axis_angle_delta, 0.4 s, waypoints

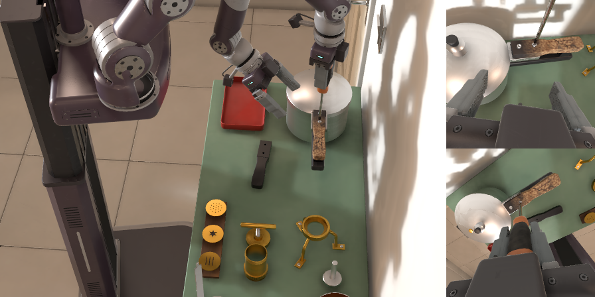R 508 -70 300, -1 0 -100, -52 -86 0, 30. L 434 -11 177, 66 -35 -67, -47 -88 -1, 94. Base. Camera 185 -1315 1534, 4 65 -76, 100 -9 -2

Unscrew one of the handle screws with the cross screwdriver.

right position: 0.2 0.0 0.0; rotation: -0.01 0.00 -1.00 54.5; gripper: 2.1
left position: -0.1 0.0 0.0
base: 0.0 0.0 0.0
